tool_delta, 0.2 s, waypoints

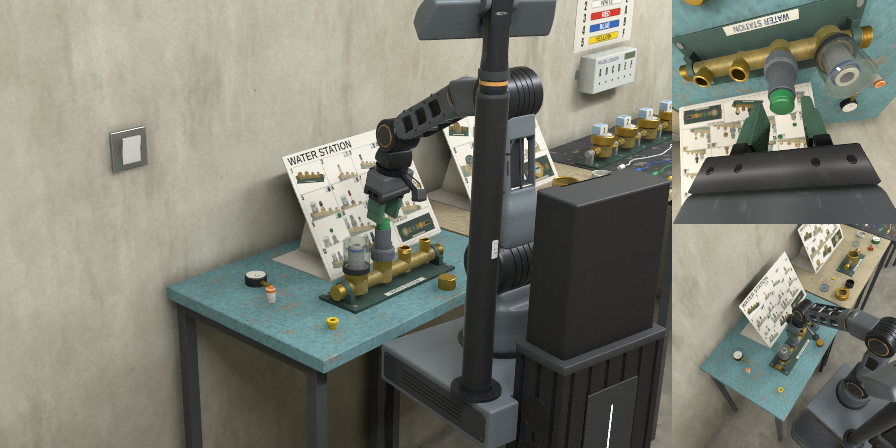R 102 709 1986, -14 98 15, -70 0 -72, 41. Camera 885, 0 35 94, 100 0 0

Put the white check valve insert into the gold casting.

R484526489499497488497
